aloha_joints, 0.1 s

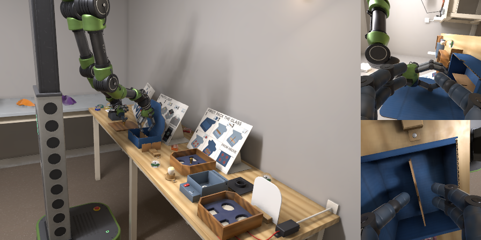R joints -35 7 68 -27 -51 -126, 459 9 103, -11 2 -99, -99 10 11, 32, tips 0 -25 145, 12 24 147, -12 24 147. L joints 31 10 41 46 -89 -138, 379 168 171, 1 -99 11, 0 -11 -99, 40, tips 0 29 146, 12 -28 147, -12 -28 147. Torso joints 844. Base. Camera -244 -1605 714, 49 82 -29, 86 -50 6
[0.537, 0.173, 0.719, 0.796, -1.548, -2.405, 0.32, 0.000, 0.029, 0.146, 0.012, -0.028, 0.147, -0.012, -0.028, 0.147, -0.610, 0.123, 1.187, -0.476, -0.896, -2.203, 0.25, 0.000, -0.025, 0.145, 0.012, 0.024, 0.147, -0.012, 0.024, 0.147, 0.844, 0.000, 0.000, 0.000]

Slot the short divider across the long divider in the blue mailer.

[0.537, 0.175, 0.716, 0.796, -1.547, -2.405, 0.32, 0.000, 0.029, 0.145, 0.012, -0.028, 0.147, -0.012, -0.028, 0.147, -0.598, 0.093, 1.243, -0.558, -1.046, -1.961, 0.25, 0.000, -0.025, 0.145, 0.012, 0.024, 0.147, -0.012, 0.024, 0.147, 0.844, 0.000, 0.000, 0.000]
